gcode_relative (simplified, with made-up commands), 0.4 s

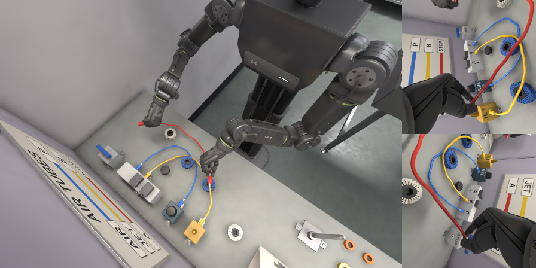R 464 -306 168, 48 -59 -65, 64 74 -21, 1, tips 12 28 104, 14 46 106, 5 38 53, -8 36 48, -18 35 43. L 458 34 172, 49 46 -74, -68 74 1, 0, tips 12 -29 105, 14 -46 106, 5 -37 54, -8 -36 48, -18 -35 43. Base. Camera 612 136 851, -34 -30 -89, -66 75 -1

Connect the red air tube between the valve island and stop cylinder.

T1 G91 G1 X17.4 Y-20.5 Z12.4 A-3.1 B3.7 C15.5 S0.0
T2 G91 G1 X16.4 Y-71.3 Z14.2 A-0.1 B0.1 C-14.6 S0.0
